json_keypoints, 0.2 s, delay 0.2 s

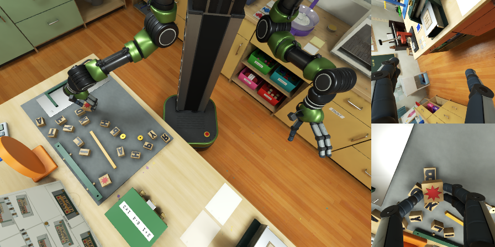R 240 -589 72, 1 0 -100, 13 99 0, 35, tips 0 -26 145, 12 26 147, -12 26 147. L 495 295 301, 77 14 -62, -61 -9 -78, 126, tips 0 75 145, 12 -74 147, -12 -74 147. Base. Camera 679 -203 869, -41 10 -91, 2 99 10
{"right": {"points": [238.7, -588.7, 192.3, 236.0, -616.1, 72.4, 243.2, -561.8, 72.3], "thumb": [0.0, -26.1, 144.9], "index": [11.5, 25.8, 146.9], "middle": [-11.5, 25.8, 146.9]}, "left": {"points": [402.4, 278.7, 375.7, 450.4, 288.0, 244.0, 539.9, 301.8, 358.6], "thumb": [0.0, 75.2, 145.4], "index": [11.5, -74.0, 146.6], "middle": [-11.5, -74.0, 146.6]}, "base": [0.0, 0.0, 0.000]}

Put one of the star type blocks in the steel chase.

{"right": {"points": [109.9, -625.4, 191.6, 99.3, -643.3, 71.8, 120.6, -609.3, 71.5], "thumb": [0.0, -15.2, 142.2], "index": [11.5, 16.0, 144.7], "middle": [-11.5, 16.1, 144.7]}, "left": {"points": [402.3, 278.5, 376.0, 450.1, 287.8, 244.2, 539.7, 301.7, 358.7], "index": [11.5, -74.1, 146.5], "middle": [-11.5, -74.1, 146.5]}, "base": [0.1, 0.1, 0.000]}
